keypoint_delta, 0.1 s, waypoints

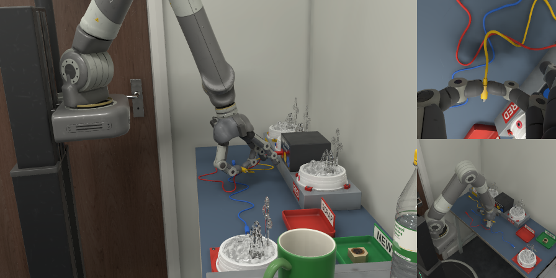R 83 437 1151, 23 97 6, 85 -23 47, 3, tips 0 -17 156, 30 95 176, 0 10 159, -30 95 176. Camera 1303, -1 28 96, 100 4 0

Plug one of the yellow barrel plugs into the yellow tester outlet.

R505495504505499512495501512t500519488i500500500m500469475r500500500
